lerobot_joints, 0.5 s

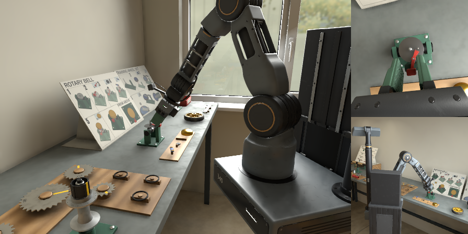R joints 65 17 125 68 21 84, 307 -384 921, 50 -29 -82, -50 -86 0, 27. Torso joints 462. Base. Camera 463 529 1206, -24 -93 -28, -97 25 -2
{"j1.pos": 65.0, "j2.pos": 17.3, "j3.pos": 124.8, "j4.pos": 68.0, "j5.pos": 20.7, "j6.pos": 83.7, "grip.pos": 29, "t1.pos": 462.1, "forward.pos": 0.0, "left.pos": 0.0, "turn_left.pos": 0.0}

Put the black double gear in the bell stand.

{"j1.pos": 64.4, "j2.pos": 10.8, "j3.pos": 124.4, "j4.pos": 50.2, "j5.pos": 22.1, "j6.pos": 103.3, "grip.pos": 29, "t1.pos": 462.0, "forward.pos": 0.0, "left.pos": 0.0, "turn_left.pos": 0.0}
